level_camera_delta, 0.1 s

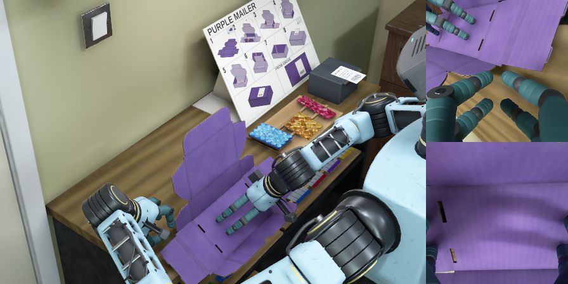R 81 1067 1143, -45 82 35, -63 -1 -78, 112, tips 18 -78 124, 19 78 124, -19 78 124, -19 -78 124. L -107 996 1011, 40 75 53, -48 67 -57, 8, tips 19 12 131, 19 -12 131, -19 -12 131, -19 12 131. Base. Camera 1879, 0 61 80, 100 -1 0

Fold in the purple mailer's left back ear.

R497506504500500500500t500501501i500498501m500499501r500501501 L516516514500500500492t500495500i500505500m500505500r500495500
